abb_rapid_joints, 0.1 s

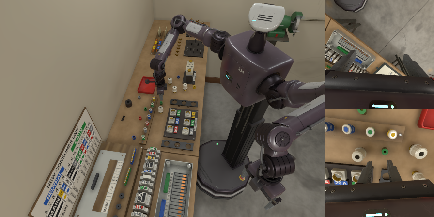R joints 92 75 -124 105 -59 -7 -37, 380 -387 102, 0 0 -100, -42 -91 0, 34. L joints -3 139 -3 96 -74 48 103, 403 480 471, 0 0 -100, 0 100 0, 110. Torso joints 921. Base. Camera 771 594 1249, -24 -59 -77, -90 43 -5
T_ROB_R: MoveAbsJ [92.0,74.7,-123.6,105.0,-58.9,-7.1,-37.0], vmax, fine, tool0;
T_ROB_R: g_MoveTo 33.9;
T_ROB_L: MoveAbsJ [-3.2,139.5,-3.4,96.4,-74.4,48.1,103.3], vmax, fine, tool0;
T_ROB_L: g_MoveTo 110.0;
Set_torso [920.8];
Set_base [0.0,0.0,0.0];

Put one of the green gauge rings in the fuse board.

T_ROB_R: MoveAbsJ [86.2,73.4,-124.1,99.5,-52.2,-7.1,-31.0], vmax, fine, tool0;
T_ROB_L: MoveAbsJ [-3.3,139.5,-3.4,96.3,-74.3,48.1,103.3], vmax, fine, tool0;
